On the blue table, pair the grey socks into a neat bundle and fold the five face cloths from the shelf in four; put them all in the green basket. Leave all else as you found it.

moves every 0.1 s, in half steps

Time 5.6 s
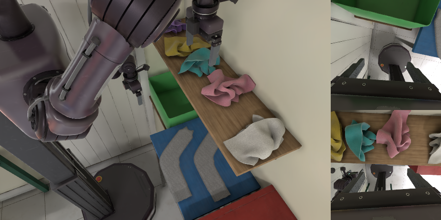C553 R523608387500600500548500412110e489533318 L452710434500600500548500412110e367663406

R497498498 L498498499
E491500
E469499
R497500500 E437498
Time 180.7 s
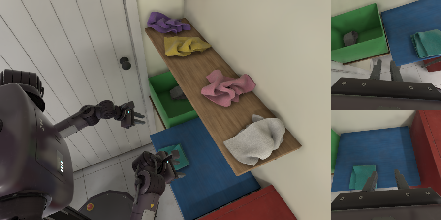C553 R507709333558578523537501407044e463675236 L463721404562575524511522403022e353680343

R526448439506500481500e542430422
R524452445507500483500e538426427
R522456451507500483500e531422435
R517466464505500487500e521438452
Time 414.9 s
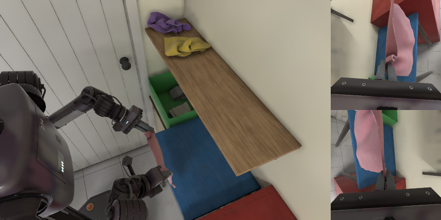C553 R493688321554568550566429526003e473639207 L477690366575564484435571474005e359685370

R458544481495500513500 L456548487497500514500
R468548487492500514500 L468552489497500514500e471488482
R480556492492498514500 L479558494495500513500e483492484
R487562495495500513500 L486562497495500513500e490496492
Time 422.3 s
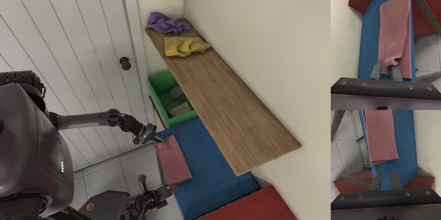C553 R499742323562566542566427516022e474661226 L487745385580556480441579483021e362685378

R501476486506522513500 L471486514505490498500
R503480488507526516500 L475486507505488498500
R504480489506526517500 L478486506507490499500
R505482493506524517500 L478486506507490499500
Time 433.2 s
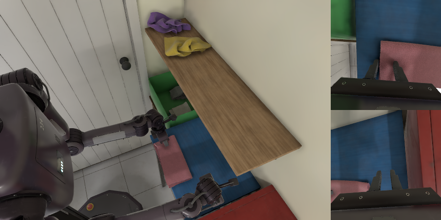C553 R540731321524592531536521409022e442686276 L489751389519598498534492406037e395688357

hold
L498504499500500500490
L498506499500500500490
L498506499501500498490
hold
L498506499502500501490
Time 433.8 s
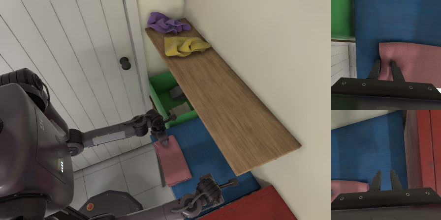C553 R540731320524592531536521409022e442686276 L489751388520598498533491406022e395688356

L497506501502500501490
L497506503500498500490
R497498501 L497508503500498500490
L495508502501500503493
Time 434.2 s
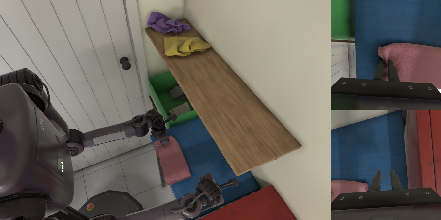C553 R540731320525592531536521409022e442686276 L490750388520598498534491406008e395688356

L496508500501500503494
L496508500
hold
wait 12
L499490497500500500500
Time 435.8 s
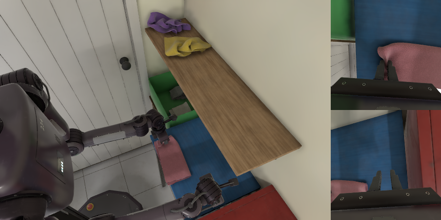C553 R540731321524592531536521409022e442686276 L490750388519598498534492406007e395688356

L499478493
L500464485
L503452477
L505450472502500501500
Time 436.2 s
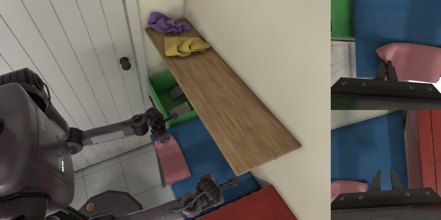C553 R540731321524592531536521409022e441686276 L490742384519598498534492406006e394689358

L509452467
L512456460502500501500
L514458454
L516466450
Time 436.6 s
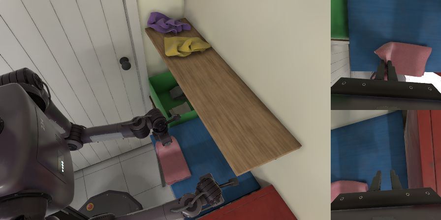C553 R540731321524592531536521409022e441686276 L494732375519598500534493406006e395689362

L515476448502500501500
L515488448
L515500448502500501500
L515508446502500501500
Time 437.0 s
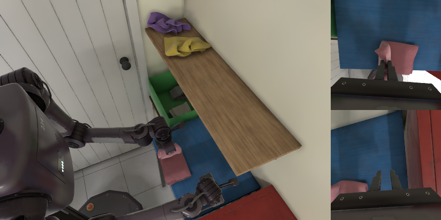C553 R540731321524592531536521409022e441686276 L497731364518598501534495406006e398688365

L516514444504500501500
L515518446
L514522450502500501500
L512528453504500500500
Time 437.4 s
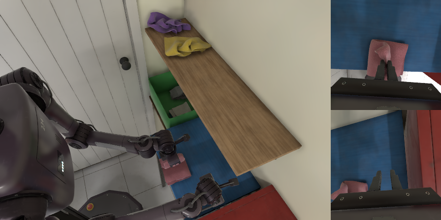C553 R540731321524592531536521409022e441686276 L501736352517598504534498406006e403687363

L512532455506502500500
L509534462506502502500
L507532473506500502500
L503526482506500502500
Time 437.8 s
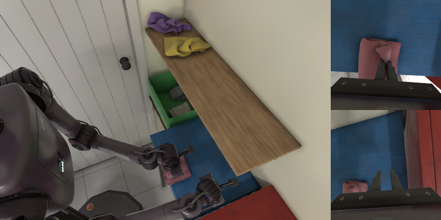C553 R540731321524592531536521409022e441686276 L503744345515598509534503406006e408685360

L500518489504500501500
L500508496
L498502499
L497500501
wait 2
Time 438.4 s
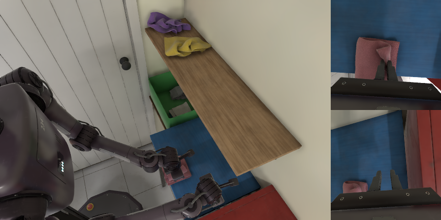C553 R540731321524592531536521409022e441686276 L503746344515598510534504406006e409685359

hold
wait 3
L498498499500500500538e501500507
L500496496
L500494494
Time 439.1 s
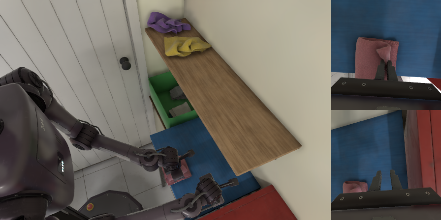C553 R540731321524592531536521409022e441686276 L504745343514598510534504406006e409685361

L501494492
L501496492
L500494494
L500494494
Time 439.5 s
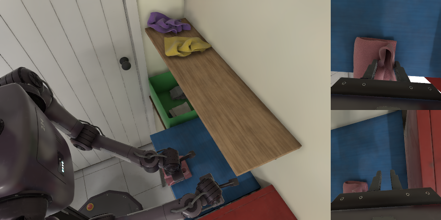C553 R540731321524592531536521409022e441686276 L504744341514598510534504406044e410685360

L502494494e505498504
hold
hold
hold
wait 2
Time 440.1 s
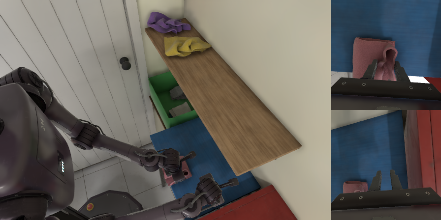C553 R540731321524592531536521409022e441686276 L505744341514598510534504406044e410685361

Le503500510
hold
Le502498512
L498496495
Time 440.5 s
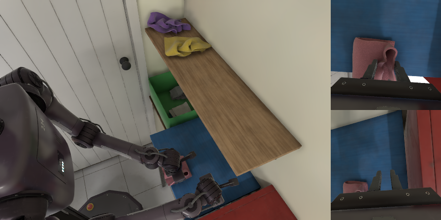C553 R540731321524592531536521409022e441686276 L505744341514598510534504406044e410685363

L501492486
L504486478
L504476478
L503468482
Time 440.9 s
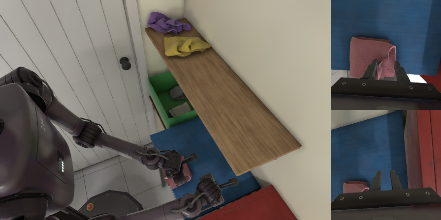C553 R540731321524592531536521409022e441686276 L506741337514598510534504406044e412684362

L498460488
L491458494501504496500
L485464500501508492500
L478470506503510488500
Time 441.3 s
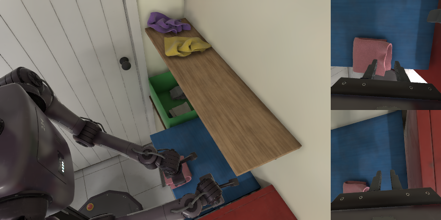C553 R541731320524592531536521409022e441686276 L505733335518598510531504405044e411684364

L474474511503510488500
L475480514503510493500
L482488512502508494500
L489494506
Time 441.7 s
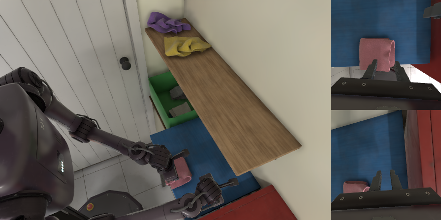C553 R540731321524592531536521409022e441686276 L500728338525596510524504403044e405686370

hold
hold
R498498499500500500540 L498498499499500497520
R497498503500500500540 L497496501497502492500
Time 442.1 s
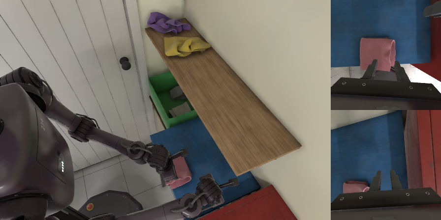C553 R541731320524592531536521409022e441686276 L500728338526596510524504403044e404686371

R497500507498500499540 L496496505494506487500
R497502512497500497538 L493496506490508481500
R497502514 L493496506486510475500
R494502515496502499500 L492494503486512471500
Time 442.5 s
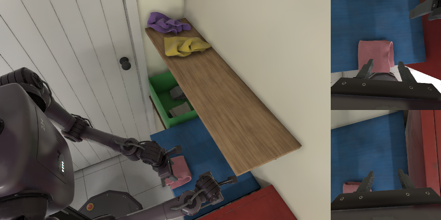C553 R540732323525592530536519409064e442686275 L499728339539592501518494402064e394688372

R495500517 L491494501486512471500
R495502517496500499500 L491494501486512471500e434502493
R494502519 L492496499488512471500
R492502520496500499500 L489496500499514476500
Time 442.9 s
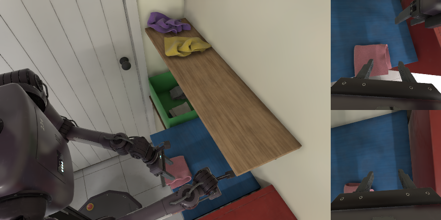C553 R540732327526593527536517408064e443686273 L497727339558581488506481402064e379689371

R489504522496500499500 L485498500513516479500
R488504523496500500500 L486502499519518480500
R487502527496500500500 L484506498521518480500
R485502531496500499500 L482506497521518480500
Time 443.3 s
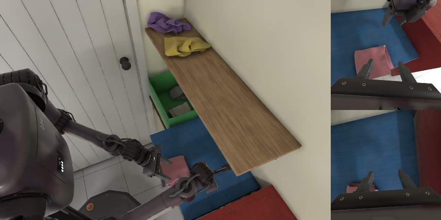C553 R538733332527593524536513408064e445685273 L495727339568572489491493401064e375687382

R483504532496500500500 L480508496521518480500
R484504530496500500500 L479510494521518480500
R485504531 L479510494521518480500
R485504531496498499500 L481510494521518480500
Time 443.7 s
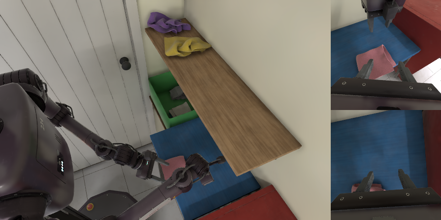C553 R534735339527594521536511407064e447685273 L490729338577563489477511403064e372684390

R484504530496498500500 L481512494521518480500
R486506524496500500500 L481512494523518481500
R488506525 L481510494522516483500
R488506523497500501500 L482512497526510484500
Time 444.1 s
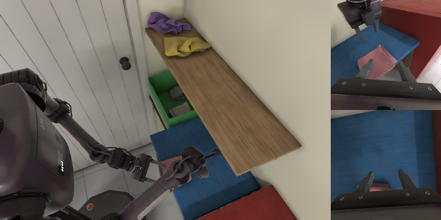C553 R532736346527595518536508407064e449684275 L486732337583554488468531411064e370682394

R487508521496500500500 L481512499530504489500
R487508521 L481512499532502489500
R487510521498500499500 L483510500532502489500
R487510523497500501500 L482512501532502491500
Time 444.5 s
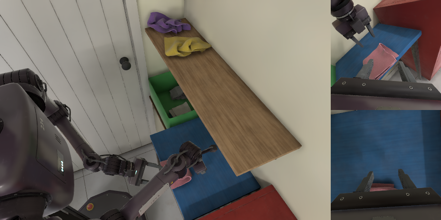C553 R529739350526595515536505407064e451682277 L483735337588548498469554422064e370683390

R487510523 L483514500532502491500
R488512519496500499500 L483514500532500489500
R487514516496500499500 L485512500532500489500
R488512513497500501500 L485514500532502489500
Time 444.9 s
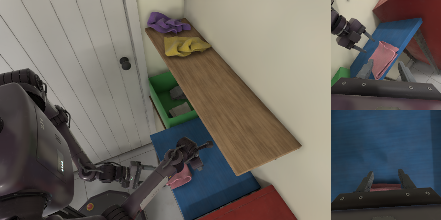C553 R527742355526596513536503407064e453681280 L479738338591541508473573438064e370685385

R489514511497500501500 L485514500532502489500
R493514508 L485516500532502489500
R492514503496500499500 L486518499532502491500
R494514500 L485522500533498494500
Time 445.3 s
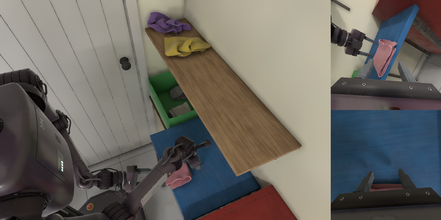C553 R525745357526596511536500407064e453680282 L476742338594530515478588458064e371687380

R494516498 L485526500533496498500
R493518497 L487528501532496500500
R491518496 L488528502532494500500
R489512496 L491522501530494499500
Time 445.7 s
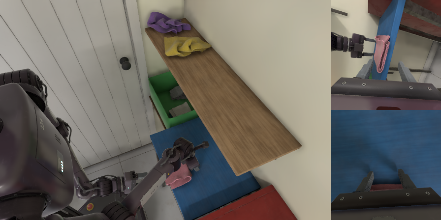C553 R524749357526596510536500407064e453680282 L474748338594524525480596481064e374689370

R484508491 L493516501529496499500e508504454
R473504487 L497510501517498500500e498500467
R463502485 L500504500e496500483
R464498488 L502500501e495500491
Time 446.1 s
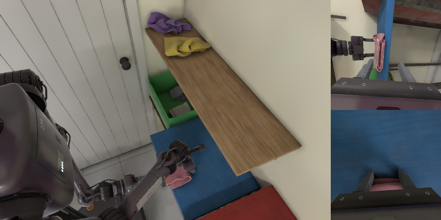C553 R519751355526596510536500407064e450683278 L473750339593521530480598494064e374689363

R472500489499500502500 Le496500494
R485500494 L500500500
hold
hold
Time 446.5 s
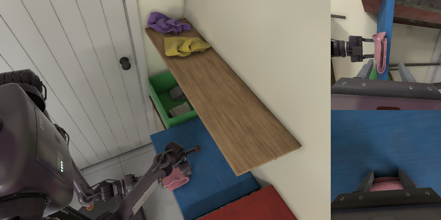C553 R515751353526596510536500407064e448684276 L474751339593521529480598494064e374689362

hold
R491498496 L510498502
R487496495 L524496505501500498500
R499486497 L539496509
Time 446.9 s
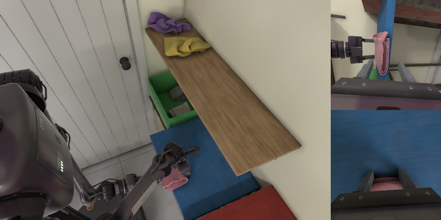C553 R514751353526596510536500407064e447684275 L476750339593520530481598494064e375689362

R513472499501500498500 L547498512
R516460493502498494500 L540500512
R513454484504498491500 L529500507
R509450473504500489500 L518498503
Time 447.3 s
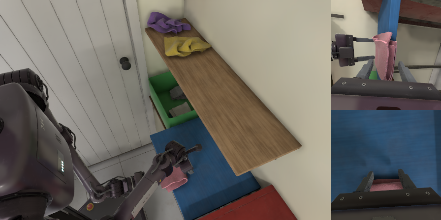C553 R517743351529595512537500407064e447685272 L485751342593520530481598494064e380689362

R509448467505500487500 L512496503
R509452467506494485500 L507498503
R507458466507490483500 L506500502
R504462463507486481500 L506500502
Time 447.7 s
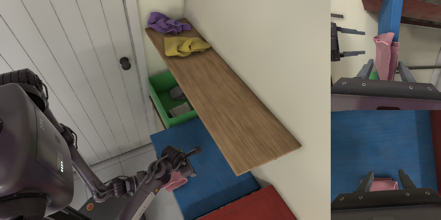C553 R519733344539590518541500409064e445687261 L488750343593520530481598494064e382689362

R499464461510484480500
R492468460509486482500 L500498500
R490472461509488484500 L500498500
R492482471504490489500
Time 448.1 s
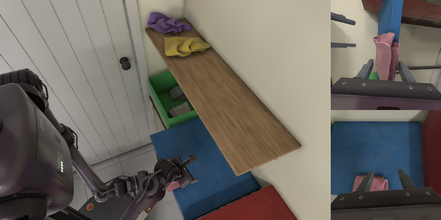C553 R518725335548583528550500414064e438687247 L488750343593520530481598494064e382689362

R495488481503494493500
R497494492
R497498497501500498500
hold
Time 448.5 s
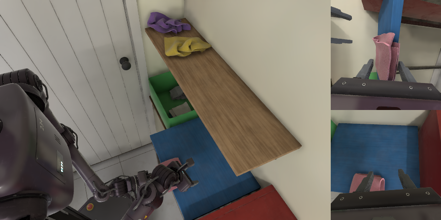C553 R518724333550581531553500415064e436687243 L489750343593520530481598494064e382689362

hold
R497498501
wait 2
R497498503
hold
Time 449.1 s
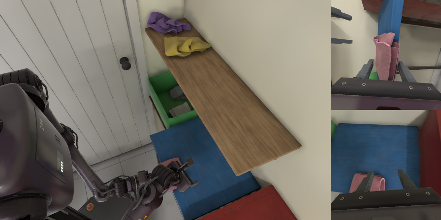C553 R517724333550581531553500415064e436687243 L488750343593520530481598494064e382689362

hold
hold
L497500501500500500460
L497500501500500500460
L498498499500500500460
L498498499
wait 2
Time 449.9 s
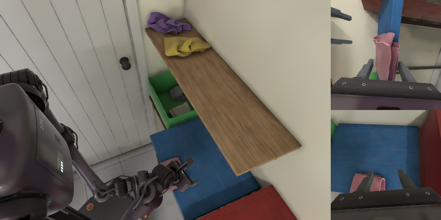C553 R517724333550581531553500415064e436687243 L488750343593520530481598494064e382689362

hold
L499498502500500500460
L499498502500500500460
L498498499500500500467
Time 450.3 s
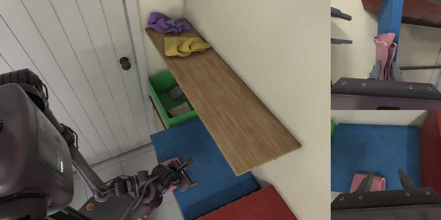C553 R517724333550581531553500415064e436687243 L489750343593520530480598494021e382689362

hold
hold
L497500501
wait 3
R499490493503498497466 L497478501
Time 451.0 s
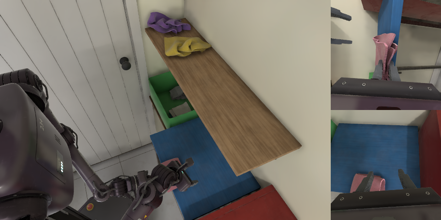C553 R517724333550581531553500415064e436687243 L488750343593521529480598494015e382689362

R497482486506496491500 L499456504501498498500
R494474478508494486500 L498436506
R493468474511492483500e481488449 L498424510501498496500
R491470479510490485500 L498428516501498498500
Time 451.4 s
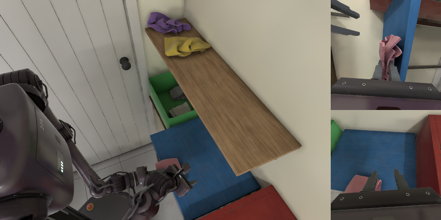C553 R517719329556574538556500417036e432685235 L488738344593520531481598494014e378689369

R489476489509492488500 L497436523499498502500
R488480497508494490500 L497442535499500504500
R487482499506494490500 L495444550498500506500
R486484499506494491500 L493446562497500507500
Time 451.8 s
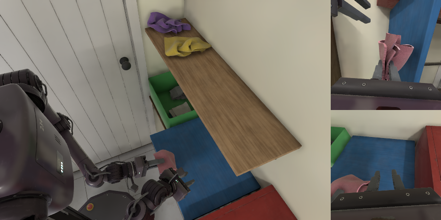C553 R515715327559567545561500421030e429683229 L488725352592524531478597492014e373687379

R486484499507494492500 L491448572497500507500e482476572
R486486499507494492500 L490454580498500506500e482470577
R486488499506494491500 L492456583498500506500e480464576
R486488497506494491500 L493462588497500507500e481458574
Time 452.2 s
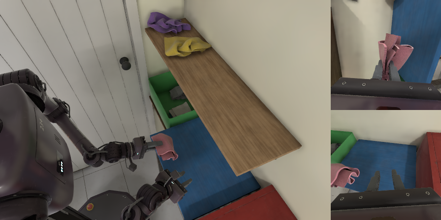C553 R512712327561561551564500424030e427681224 L486715368591530530472595490014e369681396

R488488497507494492500 L493468588500500506500e484452573
R486488497507494492500 L496474585500500506500
R486486497506494491500 L500480582497500507500
R484486496507494492500 L504488577497500507500
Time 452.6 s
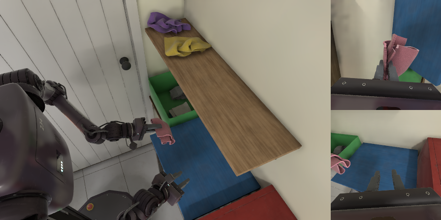C553 R509709326562555557568500427030e425678220 L486709387589536530466593489009e365669411

R484486496507494492500 L508494572496500509500
R484488496507494492500 L515498571496500511500
R486486499510496491500 L520500573495500513500
R484486498510496491500 L526500575495500513500
